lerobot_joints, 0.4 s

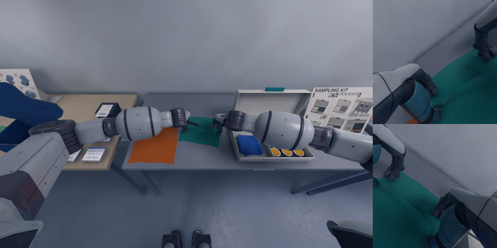R joints 70 56 -85 116 27 -63 73, 625 -199 26, 1 0 -100, 100 3 1, 52, tips 22 22 154, 30 95 155, 6 94 155. L joints 71 34 -87 108 23 -71 75, 655 6 23, 4 0 -100, -99 12 -4, 36, tips 21 -30 153, 30 -86 155, 6 -87 154. Torso joints 547. Base. Head 0 50. Camera 134 0 672, 64 0 -77, 0 -100 0
{"right_j1.pos": 69.6, "right_j2.pos": 55.7, "right_j3.pos": -85.3, "right_j4.pos": 115.6, "right_j5.pos": 27.3, "right_j6.pos": -62.7, "right_j7.pos": 72.8, "right_grip.pos": 44, "right_thumb_x.pos": 21.6, "right_thumb_y.pos": 22.2, "right_thumb_z.pos": 153.7, "right_index_x.pos": 30.0, "right_index_y.pos": 94.6, "right_index_z.pos": 154.8, "right_middle_x.pos": 5.9, "right_middle_y.pos": 94.2, "right_middle_z.pos": 154.6, "left_j1.pos": 71.2, "left_j2.pos": 34.4, "left_j3.pos": -86.5, "left_j4.pos": 107.6, "left_j5.pos": 23.3, "left_j6.pos": -71.4, "left_j7.pos": 75.4, "left_grip.pos": 30, "left_thumb_x.pos": 21.3, "left_thumb_y.pos": -29.6, "left_thumb_z.pos": 153.4, "left_index_x.pos": 29.7, "left_index_y.pos": -85.9, "left_index_z.pos": 154.6, "left_middle_x.pos": 5.8, "left_middle_y.pos": -86.5, "left_middle_z.pos": 154.4, "t1.pos": 546.9, "forward.pos": 0.0, "left.pos": 0.0, "turn_left.pos": 0.0, "pan.pos": 0.0, "tilt.pos": 50.0}

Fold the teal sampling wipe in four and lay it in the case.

{"right_j1.pos": 69.5, "right_j2.pos": 55.7, "right_j3.pos": -85.4, "right_j4.pos": 115.5, "right_j5.pos": 27.2, "right_j6.pos": -62.5, "right_j7.pos": 72.8, "right_grip.pos": 44, "right_thumb_x.pos": 21.8, "right_thumb_y.pos": 22.2, "right_thumb_z.pos": 153.8, "right_index_x.pos": 30.5, "right_index_y.pos": 94.2, "right_index_z.pos": 155.0, "right_middle_x.pos": 5.9, "right_middle_y.pos": 94.3, "right_middle_z.pos": 154.7, "left_j1.pos": 71.9, "left_j2.pos": 34.0, "left_j3.pos": -86.1, "left_j4.pos": 106.3, "left_j5.pos": 26.8, "left_j6.pos": -71.6, "left_j7.pos": 73.7, "left_grip.pos": 31, "left_thumb_x.pos": 21.5, "left_thumb_y.pos": -29.7, "left_thumb_z.pos": 153.4, "left_index_x.pos": 29.8, "left_index_y.pos": -86.6, "left_index_z.pos": 155.2, "left_middle_x.pos": 5.3, "left_middle_y.pos": -87.3, "left_middle_z.pos": 154.2, "t1.pos": 546.9, "forward.pos": 0.1, "left.pos": 0.1, "turn_left.pos": 0.0, "pan.pos": -0.1, "tilt.pos": 50.0}
